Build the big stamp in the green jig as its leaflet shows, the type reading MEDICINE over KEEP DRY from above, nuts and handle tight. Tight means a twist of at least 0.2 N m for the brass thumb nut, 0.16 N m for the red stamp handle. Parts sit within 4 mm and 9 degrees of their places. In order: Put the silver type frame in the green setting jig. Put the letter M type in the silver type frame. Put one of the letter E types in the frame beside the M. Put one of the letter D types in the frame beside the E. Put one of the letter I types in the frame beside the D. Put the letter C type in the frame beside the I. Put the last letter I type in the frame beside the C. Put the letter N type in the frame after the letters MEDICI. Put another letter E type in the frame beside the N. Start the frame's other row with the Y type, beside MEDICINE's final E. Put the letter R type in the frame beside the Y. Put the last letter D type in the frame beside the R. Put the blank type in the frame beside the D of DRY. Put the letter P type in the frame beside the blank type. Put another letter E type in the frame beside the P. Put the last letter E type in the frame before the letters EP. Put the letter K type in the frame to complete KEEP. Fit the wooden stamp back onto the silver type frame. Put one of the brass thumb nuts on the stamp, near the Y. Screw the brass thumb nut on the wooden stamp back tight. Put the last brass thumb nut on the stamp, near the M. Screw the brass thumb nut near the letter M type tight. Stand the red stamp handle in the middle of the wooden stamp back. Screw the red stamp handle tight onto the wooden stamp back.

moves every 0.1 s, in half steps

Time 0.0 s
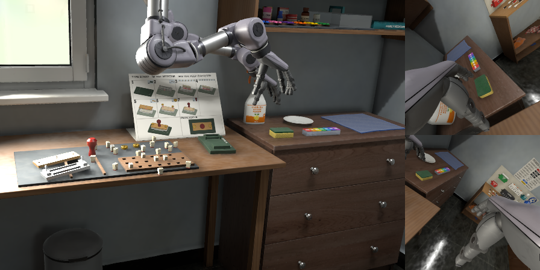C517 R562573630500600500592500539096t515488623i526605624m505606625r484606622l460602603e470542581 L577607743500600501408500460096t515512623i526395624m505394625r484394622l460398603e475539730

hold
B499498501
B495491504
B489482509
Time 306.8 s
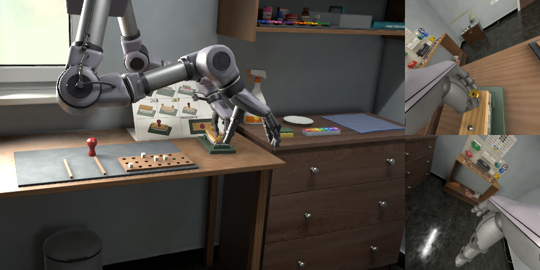C517 R535585530500600500599500514096t515488623i526605624m505606625r484606622l460602603e434555506 L528635704500600502432499574018t515470624i522437625m505437625r488458556l472461551e442560690

L501500504497608502500
L501500502498598501500
L501500502498582501500
L501500502499570503500
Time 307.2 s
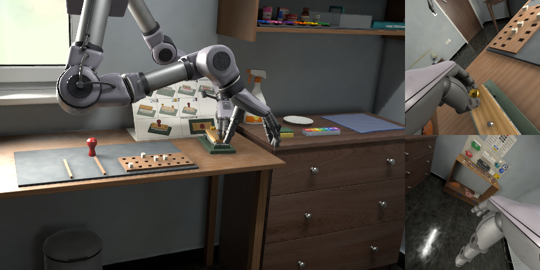C517 R535585530500600500599500514096t515488623i526605624m505606625r484606622l460602603e434555507 L528635704501600500494500600018t515469624i522437625m505437625r488458556l472461551e467551692

L500500500499556503500
L500498500499530503500
L499498498
hold
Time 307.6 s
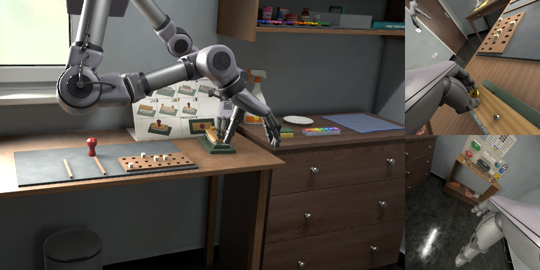C517 R535585530500600500599500514096t515488623i526605624m505606625r484606622l460602603e434555506 L528635704500600500514500599018t515470624i522437625m505437625r488458556l472461551e480543690

hold
hold
L502500499500498500500t502481494i499510497m500509496r500499500l500499500
L502500499500490500500t501492498i500504499m500504499
L501500502500474500500t500501500i500499500m500499500r500501500l500501500
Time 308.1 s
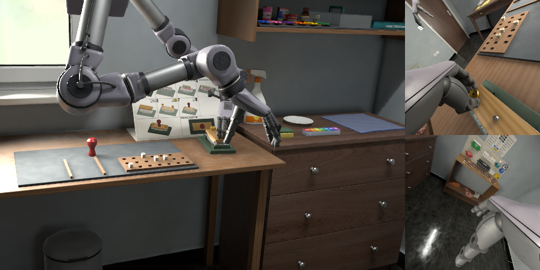C517 R535585530500600500599500514096t515488623i526605624m505606625r484606622l460602603e434555506 L528635704500600500508500600019t515471624i522437626m505436625r488457556l472460551e479544690

L500500500500454500500r500501500l500501500
L500502500502426499500
L498502501502406499500t500501500i500499500m500500499
L497500499499396498500t500502500i500498500m500498500
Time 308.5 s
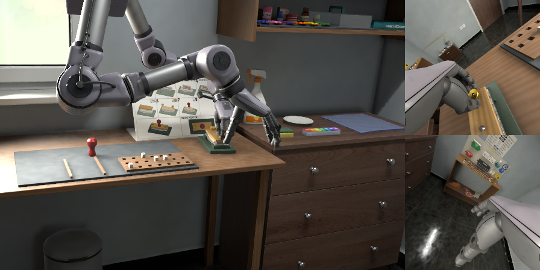C517 R535585530500600500599500514096t515488623i526605624m505606625r484606622l460602603e435555506 L528635704499600501452498587023t514472624i522434626m505434625r488458556l472461551e457555692

L500500500499392498500t500503500i500497500m500498500
L500500500501392497500
L501500497501394497500t500501500
L501500497501394497500r500500502l500500502
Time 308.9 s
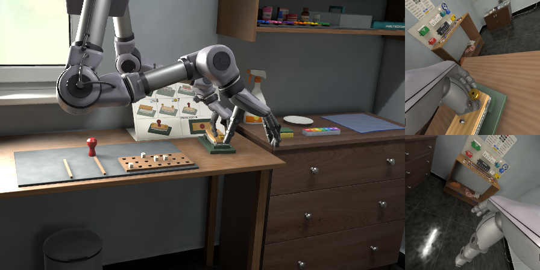C517 R535585530500600500599500514096t515488623i526605624m505606625r484606622l460602603e435555506 L528635704498600500403499526028t514474624i522432626m505432625r488458556l472461551e435562686

L502500499501396497500m500501500
L503500501503398498500r500501502
L502500499503402498500t501500500r500501504l500501504
L503500498503400498500r500501504
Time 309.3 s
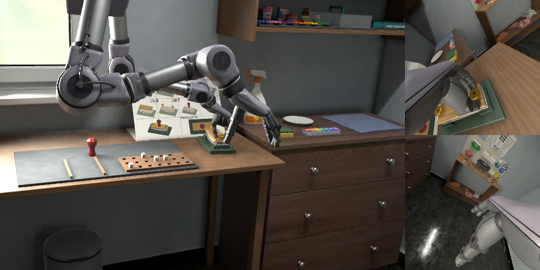C517 R535585530500600500599500514096t515488623i526605624m505606625r484606622l460602603e434555506 L528635704500600499412499452027t515474624i522432626m505433625r489459560l473462555e432566670

L502502499503400501500
L503500498503396501500
L504500499503394501500r500500502l500500501
L503500501503392501500
